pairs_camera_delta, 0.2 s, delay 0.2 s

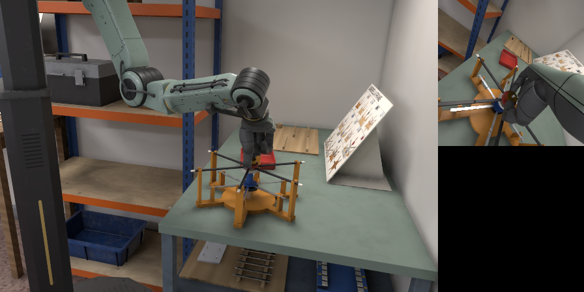R 87 47 977, -1 93 36, 32 -33 88, 11, tips 22 34 130, 23 77 132, 8 53 89, -14 48 79. Base. Camera 470, 3 -95 -32

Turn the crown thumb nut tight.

position x=+0 y=+0 z=+0 grip=-11 thumb thumb_x=+1 thumb_y=+12 thumb_z=-7 index index_x=+2 index_y=-14 index_z=-8 middle middle_x=+0 middle_y=-1 middle_z=-4 ring ring_x=+0 ring_y=+0 ring_z=-3 | base forward=+0 left=+0 turn_left=+0.0
